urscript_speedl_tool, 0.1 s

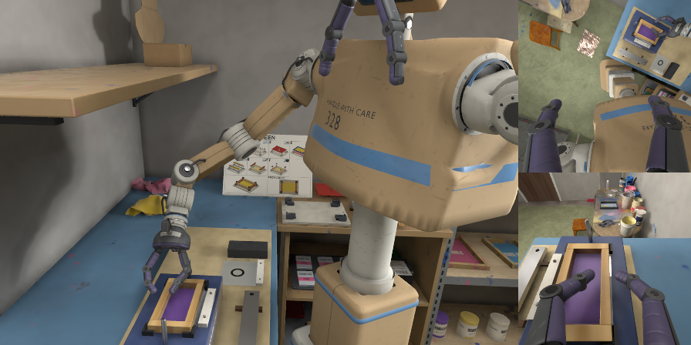R -212 526 686, -3 62 -78, -100 3 6, 28, tips 0 -23 146, 0 22 146. L 129 20 486, 0 100 0, -39 0 92, 126, tips 0 75 146, 0 -74 147. Base. Camera 644, 1 33 95, 100 -2 0

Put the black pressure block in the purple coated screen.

speedl(in_tool([-0.012, -0.078, -0.177, -0.46, -0.06, 0.41]), a=5) # right
rq_move(138) # right
set_thumb([0.000, -0.120, 0.000]) # right
set_index([0.000, 0.120, 0.000]) # right
speedl(in_tool([-0.004, 0.004, -0.001, 0.00, 0.00, 0.00]), a=5) # left
rq_move(0) # left
set_thumb([0.000, 0.000, 0.000]) # left
set_index([0.000, 0.000, 0.000]) # left
set_base([0.000, 0.000, 0.00])
